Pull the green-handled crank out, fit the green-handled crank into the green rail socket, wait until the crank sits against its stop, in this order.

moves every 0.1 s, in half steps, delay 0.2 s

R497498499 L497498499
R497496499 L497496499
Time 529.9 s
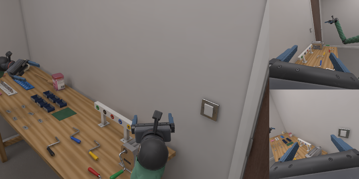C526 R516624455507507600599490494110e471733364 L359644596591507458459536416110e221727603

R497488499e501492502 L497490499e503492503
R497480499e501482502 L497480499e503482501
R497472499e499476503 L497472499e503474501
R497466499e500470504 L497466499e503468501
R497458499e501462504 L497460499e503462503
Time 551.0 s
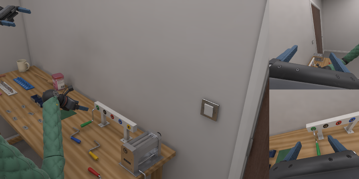C526 R426692588561556556568500427091e415711443 L359569597591507458459536416110e221652604

hold
hold
hold
hold
hold
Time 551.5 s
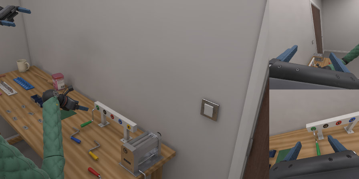C526 R426692588561556556568500427091e415711443 L359569597591507458459536416110e221652604

done
